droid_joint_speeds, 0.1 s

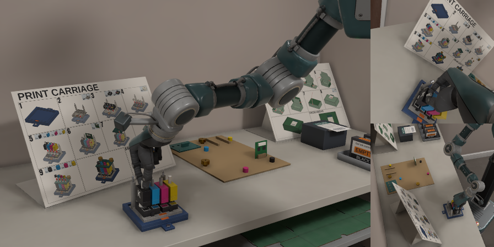R joints 35 15 -72 94 0 -97 97, 480 21 97, 1 0 -100, 87 -50 1, 0, tips 15 37 125, 16 56 126, 6 44 66, -9 38 59, -21 40 53. Torso joints 911. Base. Camera 53 692 445, 42 -87 -26, -90 -44 1

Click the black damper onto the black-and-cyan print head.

[0.01, -0.03, -0.01, -0.07, 0.00, -0.01, -0.03, 1.00, 0.000, 0.000, 0.000, 0.000, 0.000, 0.000, 0.000, 0.000, 0.000, 0.000, 0.000, 0.000, 0.000, 0.000, 0.000, 0.000, 0.000, 0.000, 0.00]
